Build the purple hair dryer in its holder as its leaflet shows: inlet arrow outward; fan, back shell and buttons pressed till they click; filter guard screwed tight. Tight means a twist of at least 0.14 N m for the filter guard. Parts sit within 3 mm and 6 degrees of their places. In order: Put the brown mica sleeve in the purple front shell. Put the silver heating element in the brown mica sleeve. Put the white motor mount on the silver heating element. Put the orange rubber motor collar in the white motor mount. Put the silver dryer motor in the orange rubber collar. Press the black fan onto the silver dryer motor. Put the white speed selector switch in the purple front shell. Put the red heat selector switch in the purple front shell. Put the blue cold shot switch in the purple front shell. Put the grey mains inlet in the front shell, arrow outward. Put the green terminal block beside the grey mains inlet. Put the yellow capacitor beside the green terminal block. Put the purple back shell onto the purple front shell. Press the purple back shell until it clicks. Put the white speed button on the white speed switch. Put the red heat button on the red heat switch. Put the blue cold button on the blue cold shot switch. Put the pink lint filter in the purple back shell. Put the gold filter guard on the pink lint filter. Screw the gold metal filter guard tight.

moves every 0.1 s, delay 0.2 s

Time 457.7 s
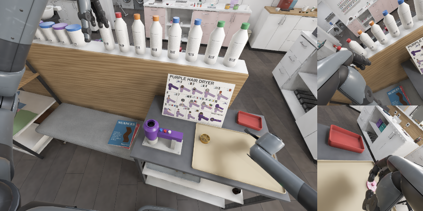C548 R639672331502600504588496547007t518529607i525563608m506544575r487540566e612595231 L450536365500600499490499401096t517513622i529394623m506393625r482393621e400555302

R523522498500504500500
R511519499500502500500
R503511500
R500504500
hold
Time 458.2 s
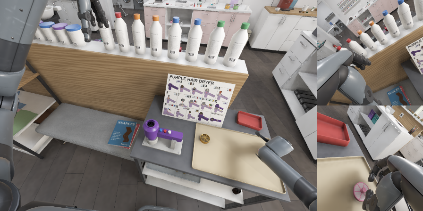C548 R656684330502600503592497538007t518529607i525563608m506544575r487540566e608599240 L450536365500600499490499401096t517513622i529394623m506393625r482393621e400555302

hold
hold
R500502500
R500504500
R499506500
R499507500
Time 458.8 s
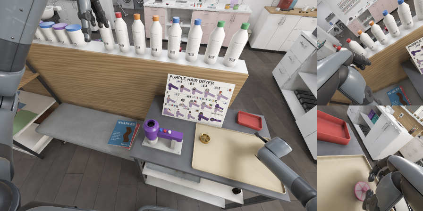C548 R656684330503600504592496538007t518529607i525563608m506544575r487540566e608599240 L450536365500600499490499401096t517513622i529394623m506393625r482393621e400554302

R499508500
R500508500t500501500i500498500
R500506500t500504500i500496500
R500503500i500496500
R500501500t500503500i500496500
